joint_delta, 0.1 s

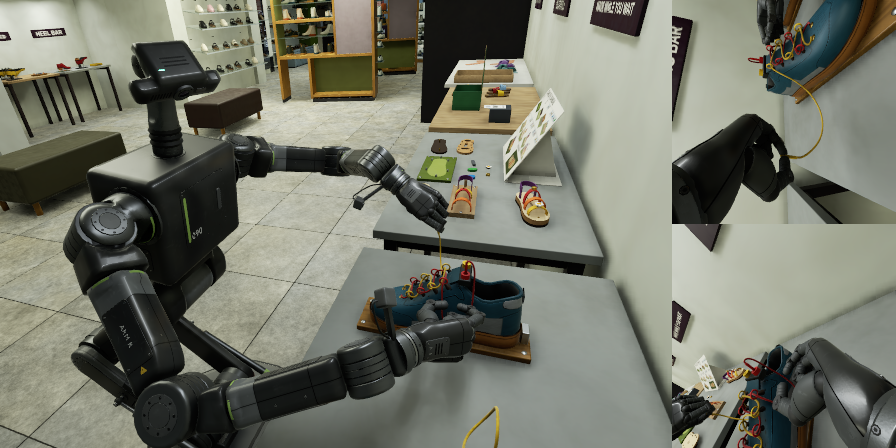R joints 53 27 -30 78 94 -41 34, 657 -81 137, 1 98 -18, 100 -1 0, 4, tips 17 33 106, 18 61 108, 7 43 74, -10 41 66, -22 39 60. L joints 71 51 -57 111 42 -60 -9, 606 210 124, 59 31 -75, -56 82 -10, 0, tips 17 -37 106, 19 -52 108, 6 -45 65, -10 -42 58, -22 -41 53. Torso joints 203. Base. Camera 668 -660 607, -31 82 -47, 94 32 -6

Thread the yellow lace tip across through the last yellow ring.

R500500500501500500500499t500500500i500500500m500500499r500500500l500500500 L444474455523351497516501t501497499i501503498m500500499l500500500 B500500500
